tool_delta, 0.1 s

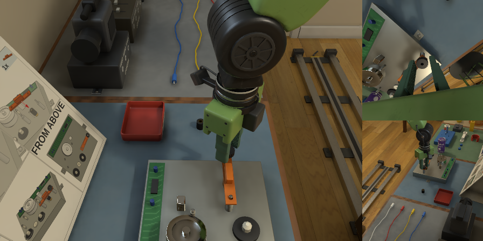R 78 461 374, 0 100 -1, 57 1 82, 32. Base. Camera 540, -1 71 70, 100 1 0

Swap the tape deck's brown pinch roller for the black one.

R500500500500500500507 B500500500
